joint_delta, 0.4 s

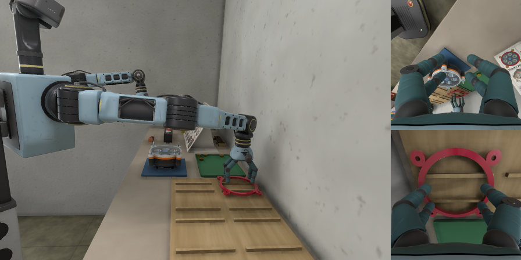R joints 88 57 -102 49 -82 79 40, 535 -528 55, 0 0 -100, -65 76 0, 81, tips 19 -49 131, 19 49 131, -19 49 131, -19 -49 131. L joints 99 19 -88 62 -74 89 38, 571 55 212, -2 -25 -97, 100 -10 0, 36, tips 18 26 130, 19 -26 131, -19 -26 131, -19 26 131. Torso joints 703. Base. Camera -219 -827 422, 80 55 -23, 58 -81 5

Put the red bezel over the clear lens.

R471491501487506473494517t500490500i500510500m500509500r500491500 L500500500500500500500501t500500500i500500500m500500500r500500500 B500500500
